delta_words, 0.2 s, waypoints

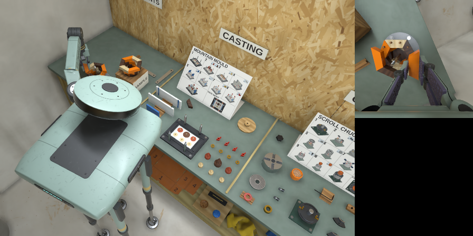R -523 1177 1249, 0 100 0, -93 0 -37, 23. Base. Camera 1318, 4 81 59, 100 -5 0

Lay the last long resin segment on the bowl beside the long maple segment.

R right 1 down 8 away 1 tipaway 0 close 9 B500500500
